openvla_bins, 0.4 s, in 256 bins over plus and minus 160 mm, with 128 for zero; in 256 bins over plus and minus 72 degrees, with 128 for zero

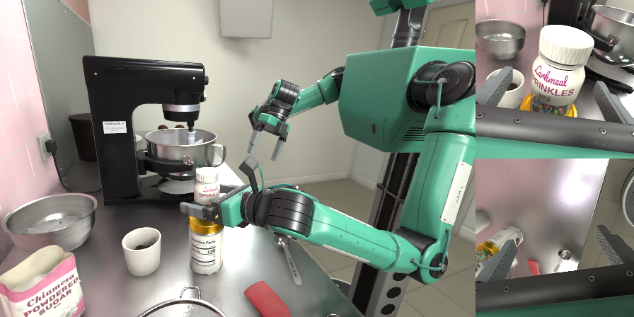R 85 -15 788, -33 94 8, 72 20 67, 108. L -73 89 547, -79 -3 61, 60 -24 77, 110. Camera 454, 5 -94 -33

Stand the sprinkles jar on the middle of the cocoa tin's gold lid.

128 128 128 128 128 128 251 146 128 115 128 128 128 254
